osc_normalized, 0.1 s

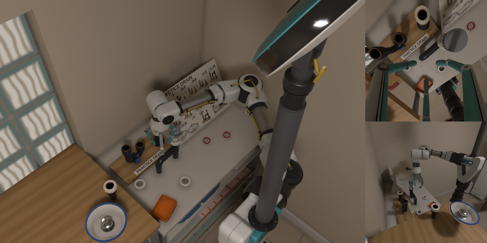R 574 -120 211, -1 -1 -100, -94 -35 1, 62, tips 0 -37 199, 33 19 199, -32 19 199. Base. Camera -141 495 1522, 44 -46 -77, -72 -69 0

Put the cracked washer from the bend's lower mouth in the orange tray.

[0.140, 0.024, -0.016, 0.000, 0.000, 0.000, 0.29, 0.000, 0.000, 0.000, 0.000, 0.000, 0.000, 0.000, 0.000, 0.000, 0.000, 0.000, 0.000]
